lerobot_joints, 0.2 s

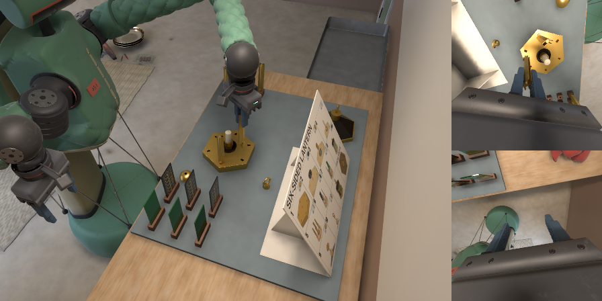R joints 71 126 -43 133 -60 104 -149, 272 -608 273, 0 0 -100, -28 -96 0, 72. L joints 112 0 -93 83 112 -90 -58, 682 -291 216, 0 1 -100, -64 77 1, 13. Torso joints 491. Base. Camera 673 -1023 918, -4 66 -75, 100 2 -3
{"right_j1.pos": 71.3, "right_j2.pos": 126.3, "right_j3.pos": -42.8, "right_j4.pos": 132.7, "right_j5.pos": -59.9, "right_j6.pos": 104.3, "right_j7.pos": -149.0, "right_grip.pos": 66, "left_j1.pos": 111.7, "left_j2.pos": 0.0, "left_j3.pos": -93.2, "left_j4.pos": 82.8, "left_j5.pos": 111.7, "left_j6.pos": -89.7, "left_j7.pos": -58.1, "left_grip.pos": 12, "t1.pos": 490.5, "forward.pos": 0.0, "left.pos": 0.0, "turn_left.pos": 0.0}

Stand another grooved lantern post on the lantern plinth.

{"right_j1.pos": 71.4, "right_j2.pos": 126.4, "right_j3.pos": -42.8, "right_j4.pos": 132.7, "right_j5.pos": -59.9, "right_j6.pos": 104.3, "right_j7.pos": -149.1, "right_grip.pos": 66, "left_j1.pos": 110.6, "left_j2.pos": -0.1, "left_j3.pos": -93.6, "left_j4.pos": 83.3, "left_j5.pos": 110.9, "left_j6.pos": -89.0, "left_j7.pos": -57.4, "left_grip.pos": 0, "t1.pos": 490.8, "forward.pos": 0.0, "left.pos": 0.0, "turn_left.pos": 0.0}
